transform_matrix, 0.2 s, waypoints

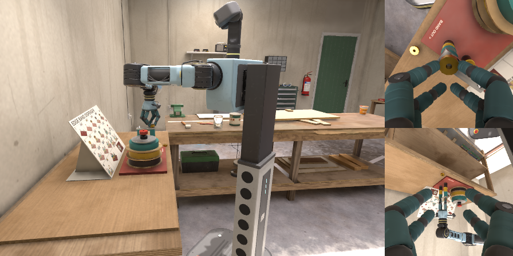R 389 -334 1166, 7 67 -74, -99 11 1, 46, tips 19 -31 131, 19 31 131, -19 30 131, -19 -31 131. L 486 138 1001, 0 1 -100, 12 99 1, 22, tips 19 19 130, 19 -19 131, -19 -11 128, -19 10 128. Base. Camera -480 1018 1322, 58 -77 -26, -80 -60 2
right matrix: -0.085 -0.994 0.070 0.389 -0.738 0.110 0.666 -0.334 -0.670 0.005 -0.743 1.166; gripper: 0.046; thumb: 0.019 -0.031 0.131; index: 0.019 0.031 0.131; middle: -0.019 0.030 0.131; ring: -0.019 -0.031 0.131
left matrix: -0.993 0.116 0.001 0.486 0.116 0.993 0.007 0.138 0.000 0.007 -1.000 1.001; gripper: 0.022; thumb: 0.019 0.019 0.130; index: 0.019 -0.019 0.131; middle: -0.019 -0.011 0.128; ring: -0.019 0.010 0.128
base: 0.000 0.000 0.000

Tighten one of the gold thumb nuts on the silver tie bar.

right matrix: -0.085 -0.994 0.070 0.388 -0.738 0.110 0.665 -0.334 -0.669 0.005 -0.743 1.166; middle: -0.019 0.030 0.130
left matrix: -0.844 0.537 0.003 0.484 0.537 0.844 0.007 0.129 0.001 0.007 -1.000 1.001; gripper: 0.005; thumb: 0.019 -0.011 0.114; index: 0.019 0.023 0.101; middle: -0.019 0.022 0.104; ring: -0.019 -0.023 0.104
